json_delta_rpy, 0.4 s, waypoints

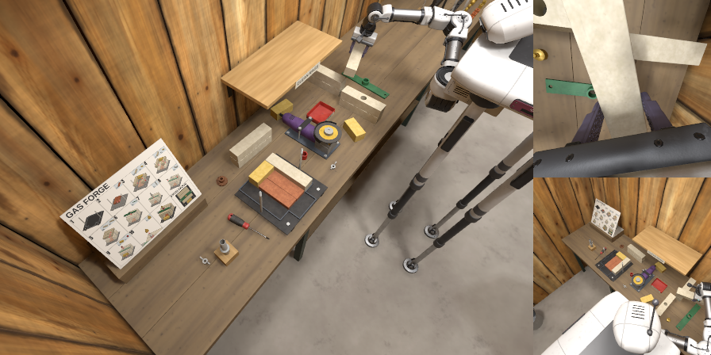R 716 -148 225, 14 -1 -99, 93 33 13, 56. Base. Camera 149 1208 1252, 35 -40 -85, -76 -65 -1

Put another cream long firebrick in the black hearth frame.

{"arm": {"position": {"x": -57.5, "y": 131.5, "z": 32.1}, "rotation": {"roll": -2.6, "pitch": -2.2, "yaw": 15.8}, "grip": 0.39}, "base": {"forward": 0.0, "left": -0.2, "turn_left": 0.0}}
